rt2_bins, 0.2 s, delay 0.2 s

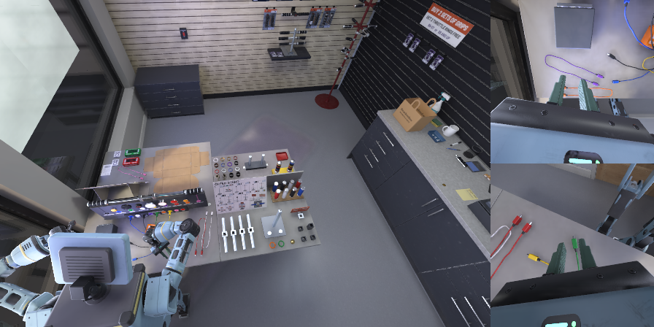R 285 -170 92, -49 -38 -79, -62 78 1, 26. L 412 317 248, 7 -2 -100, -19 -98 1, 26. Base. Camera -70 -601 1642, 56 -11 -82, -15 -99 3

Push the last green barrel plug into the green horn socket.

0 126 126 108 128 128 128 195 128 128 128 128 128 128 195 128 128 128
